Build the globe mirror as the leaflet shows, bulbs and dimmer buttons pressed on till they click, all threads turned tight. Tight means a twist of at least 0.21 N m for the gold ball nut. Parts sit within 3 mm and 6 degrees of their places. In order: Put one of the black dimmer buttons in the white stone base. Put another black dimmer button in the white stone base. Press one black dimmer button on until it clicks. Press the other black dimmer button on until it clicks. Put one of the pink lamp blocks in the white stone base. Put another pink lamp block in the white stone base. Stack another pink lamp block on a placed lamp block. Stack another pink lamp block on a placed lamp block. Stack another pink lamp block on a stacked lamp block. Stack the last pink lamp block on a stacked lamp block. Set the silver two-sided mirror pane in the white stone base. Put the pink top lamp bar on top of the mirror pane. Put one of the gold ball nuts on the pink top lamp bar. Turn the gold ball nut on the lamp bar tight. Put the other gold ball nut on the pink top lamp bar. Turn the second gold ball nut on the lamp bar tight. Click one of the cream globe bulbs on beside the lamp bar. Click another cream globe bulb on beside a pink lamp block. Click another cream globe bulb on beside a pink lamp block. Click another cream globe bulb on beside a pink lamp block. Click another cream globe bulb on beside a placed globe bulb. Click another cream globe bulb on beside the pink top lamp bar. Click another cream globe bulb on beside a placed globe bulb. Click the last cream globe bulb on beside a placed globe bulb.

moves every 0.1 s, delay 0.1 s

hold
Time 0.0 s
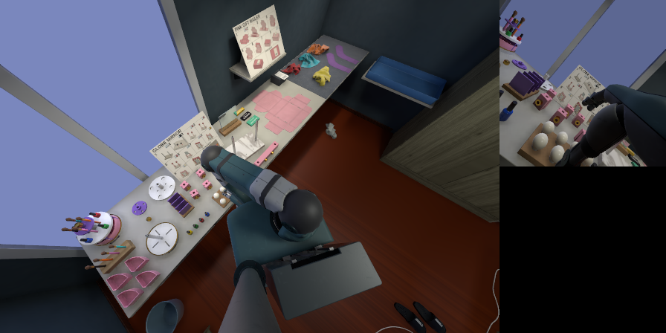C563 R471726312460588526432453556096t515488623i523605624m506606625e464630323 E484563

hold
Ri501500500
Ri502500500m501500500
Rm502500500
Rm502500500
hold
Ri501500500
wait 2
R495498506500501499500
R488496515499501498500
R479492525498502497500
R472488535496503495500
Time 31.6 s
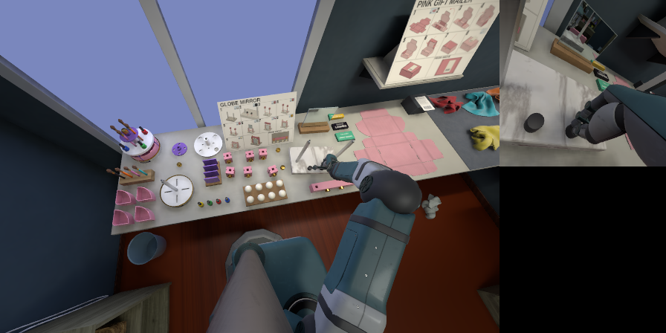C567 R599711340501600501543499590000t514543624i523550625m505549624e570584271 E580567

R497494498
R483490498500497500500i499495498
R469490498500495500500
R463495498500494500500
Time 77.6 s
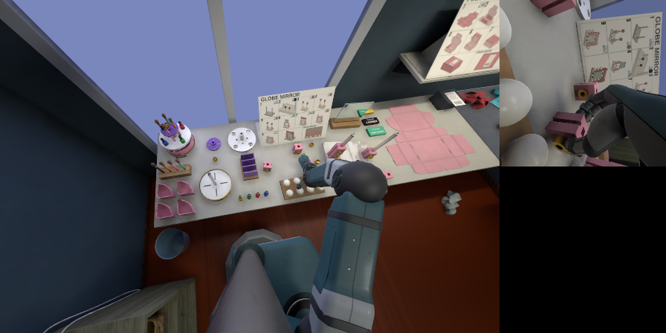C567 R578712343554581523461500592037t515519625i524571626m506571626e556585275 E580567

Rt500504499i499498499m500499499
Rt501509499i499497499m500497499
Rt501512498i499495499m500496498
R500500500500501502500
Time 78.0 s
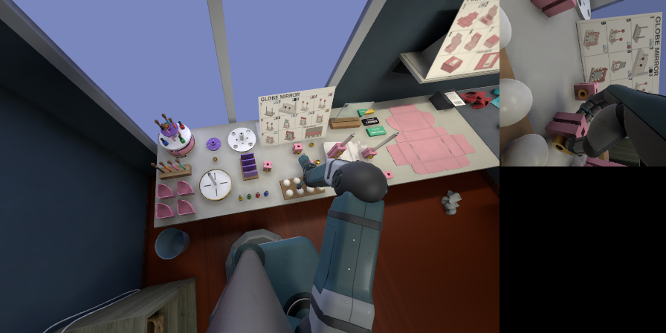C567 R578712343554581523461500592036t515520624i524571625m506571625e556585275 E580567

R501499502497507509500i500494499m500494499
R502499503495514516500
R503499504495518519500
R503497503496518518500
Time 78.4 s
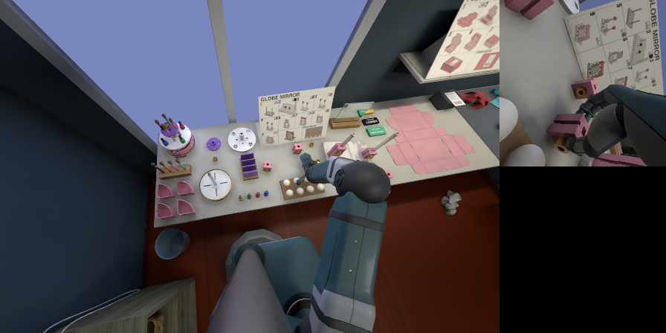C567 R578712344540591510478499598035t515520624i524570625m507571625e557584274 E580567

R502488502498512511500
R500477500
R501465500
R504459499
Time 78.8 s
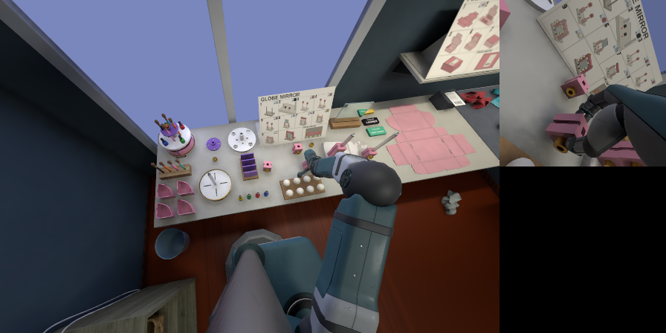C567 R578703344531595504489500599035t515520624i524570625m507571626e557576271 E580567

R513457498500501499500
R521458497500501498500
R530459497500501496500
R536460496501502496500
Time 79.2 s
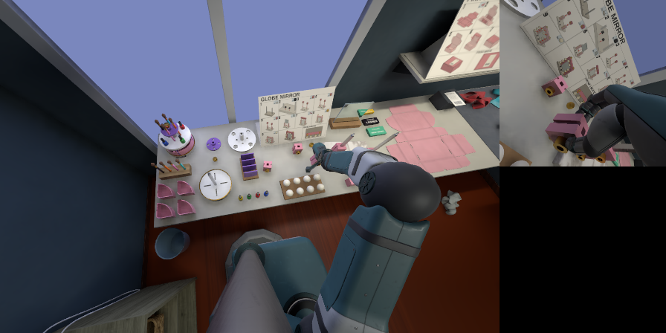C567 R587685343535594504490500599035t515520624i524570625m507571626e558563264 E580567

R538461495501502496500
R539462495500502495500
R540462497500502495500
R540462498500502495500
